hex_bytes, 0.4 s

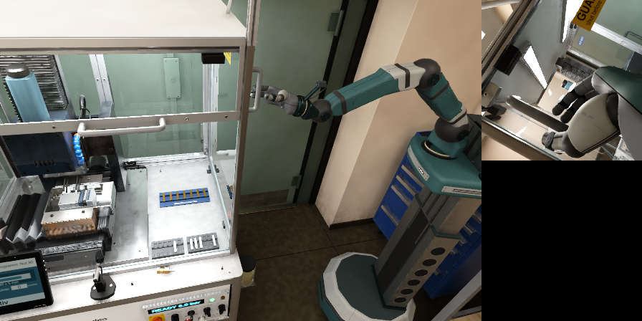R 85 377 788, -57 -34 -75, -80 0 60, 25, tips 15 27 124, 21 67 125, 4 67 125. Base. Camera 1958, 4 62 79, 100 -7 0

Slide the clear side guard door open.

7FE7FE91A81F804809D8680282F80080080C8028007AE801800800800
